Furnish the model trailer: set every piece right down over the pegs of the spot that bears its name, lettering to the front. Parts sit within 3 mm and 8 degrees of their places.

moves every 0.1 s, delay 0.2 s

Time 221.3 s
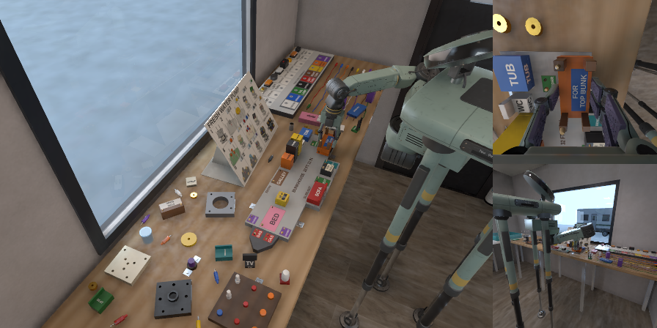C542 R584736545500600500590500456051e673674565

R500505500
R500506500
R500505500
R500504500
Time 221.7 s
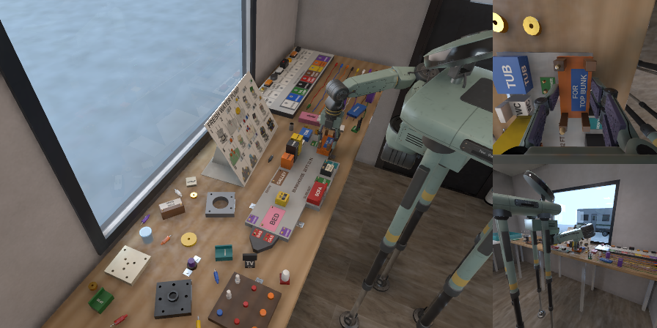C542 R584738545500600500590500456051e673675565

hold
hold
R500500500500501500510
R500500500500501500508
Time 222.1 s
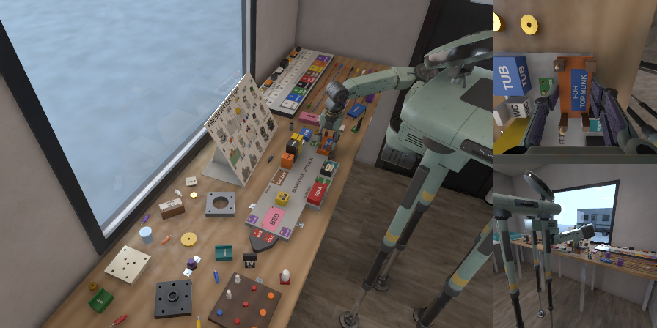C542 R584739545500600500590500456051e673675566

hold
hold
hold
hold
